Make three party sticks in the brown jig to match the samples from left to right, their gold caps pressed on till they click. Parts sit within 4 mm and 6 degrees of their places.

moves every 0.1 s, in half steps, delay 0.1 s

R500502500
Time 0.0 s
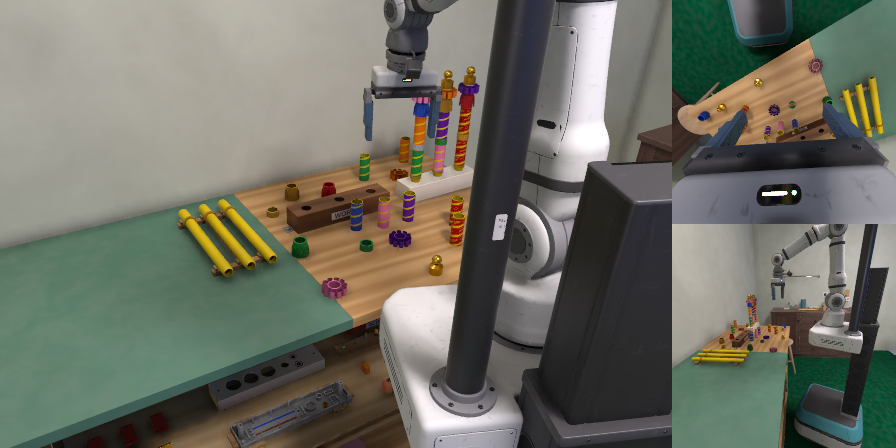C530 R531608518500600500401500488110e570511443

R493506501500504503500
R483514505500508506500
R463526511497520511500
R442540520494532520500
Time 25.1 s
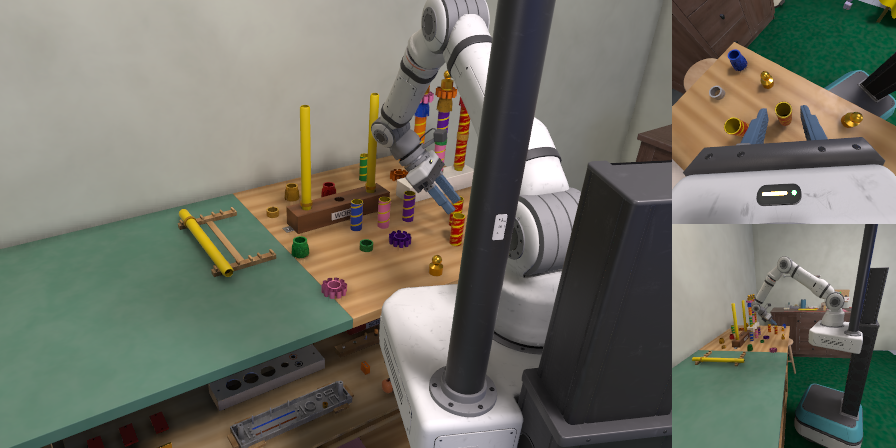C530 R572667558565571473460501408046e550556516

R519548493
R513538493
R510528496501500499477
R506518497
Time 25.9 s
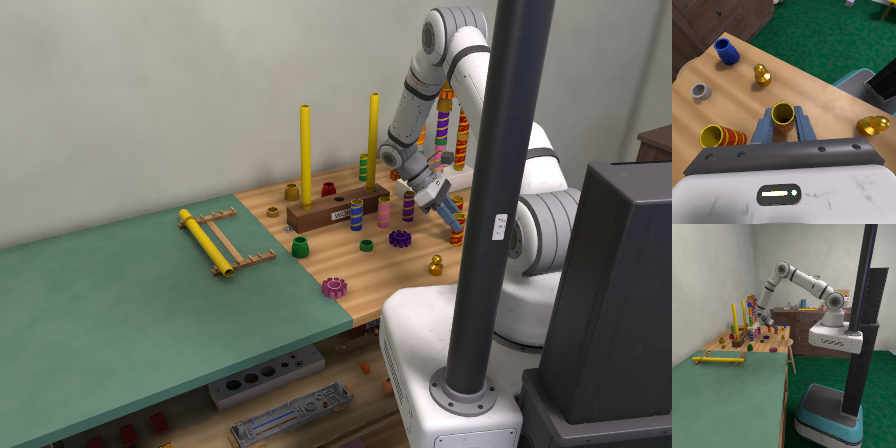C530 R576679556565571472460501408028e551562520

R500502500500500500494
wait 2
R500488500
R496470501
R483444503497494500500
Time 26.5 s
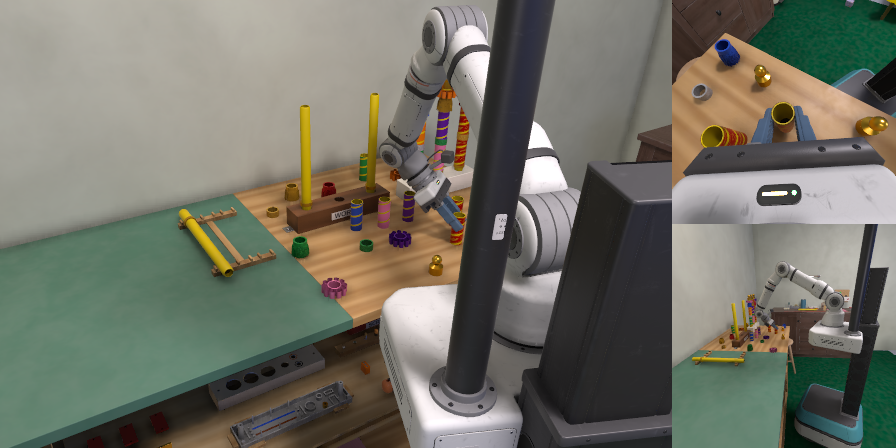C530 R576677556565571472460501408028e551562520

R465426504496486499500
R432414504492474497500
R407414501489466497500
R391418500489462497500
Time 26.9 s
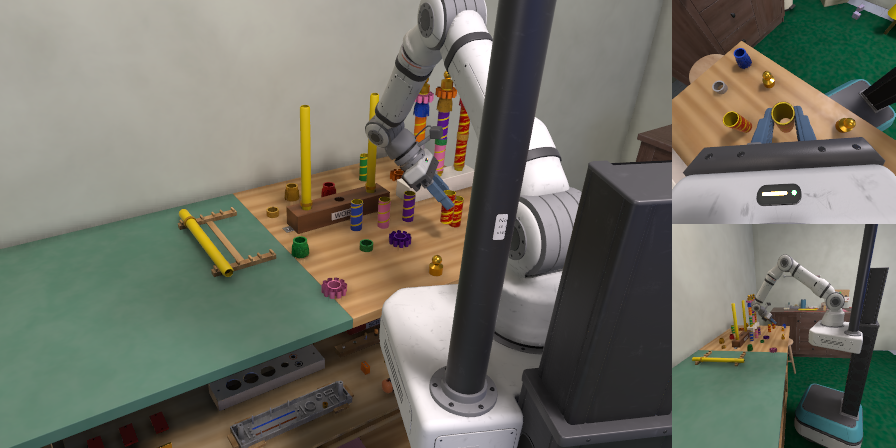C530 R567662557569569478472497404028e548553513

R390424498490462498500
R388426497494464500500
R385428497497468503500
R385426497500470506500
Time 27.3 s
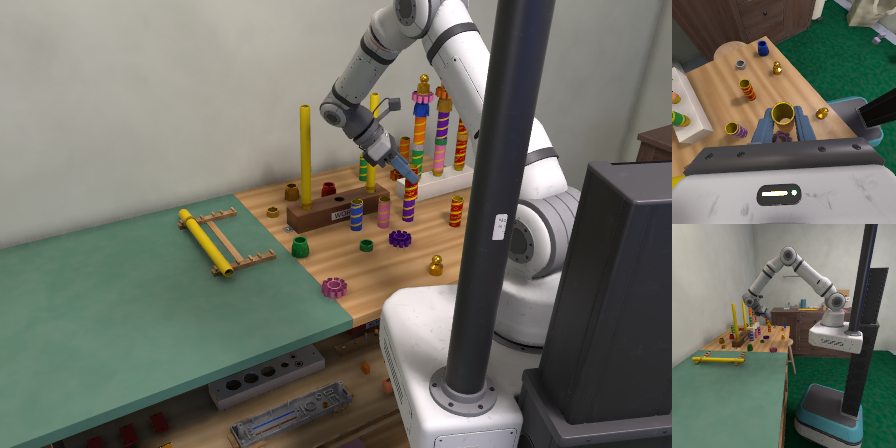C530 R544645557573568493498492400028e537546502

R385426497501472510500
R385426497503472511500
R385426497504472513500
R387426495504470513500
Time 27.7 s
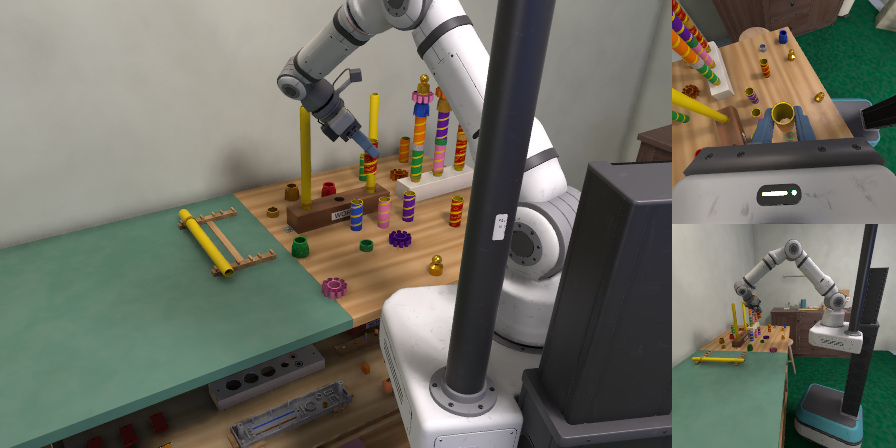C530 R520630556569572509519494402028e530540491

R386424494504468513500
R386424494504462510500
R384424495504456504500
R385424505506452500500
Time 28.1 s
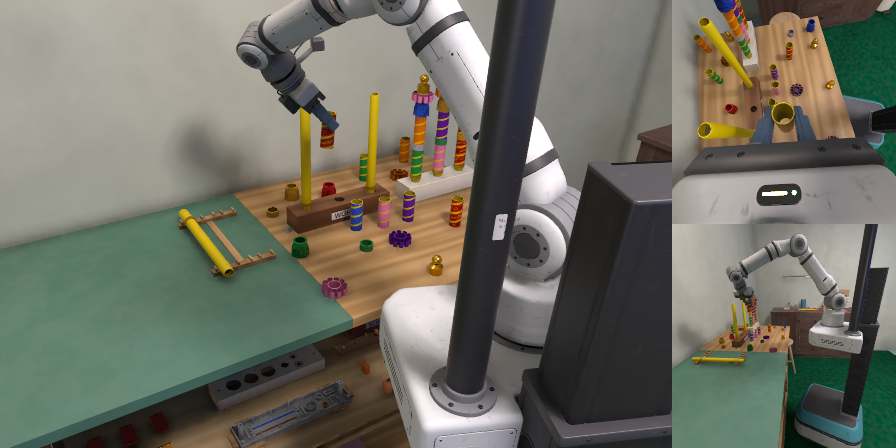C530 R497614555559577527543499410028e526536482

R388426519507454496500
R407438539509460492500
R431454555510468490500
R469478555507480493500
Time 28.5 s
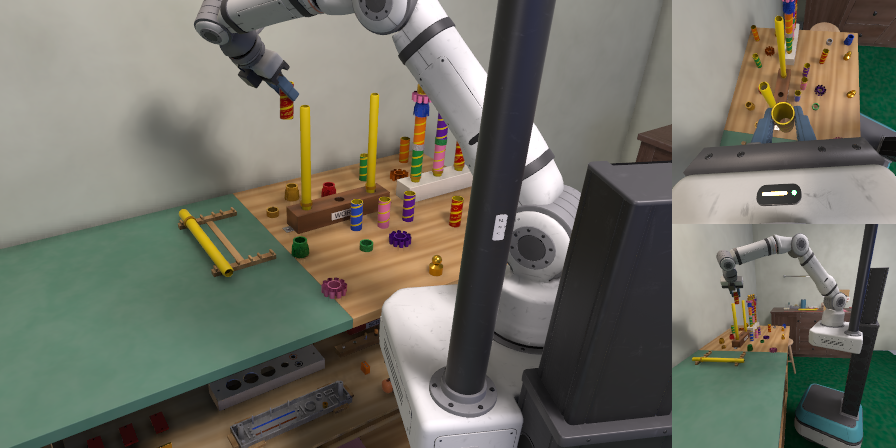C530 R476599560551573547568500426028e519538477

R498498538
R510506519
R506506506
hold
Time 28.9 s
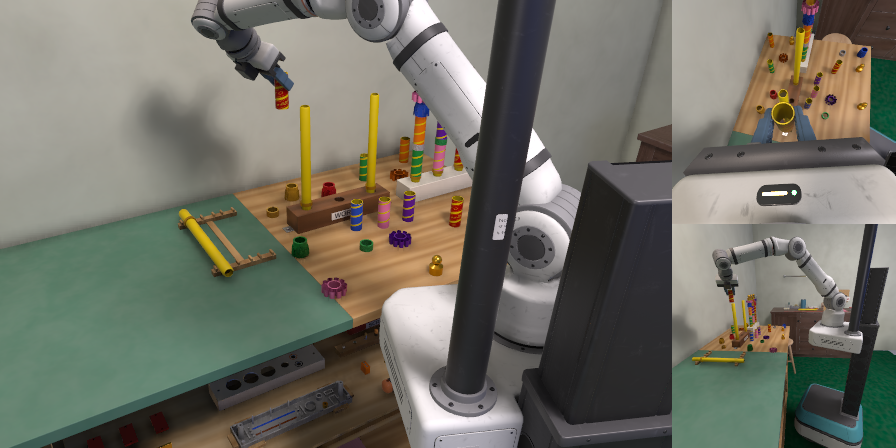C530 R474598567549570551572500431028e517542480

R500502500
hold
hold
hold
R506502506
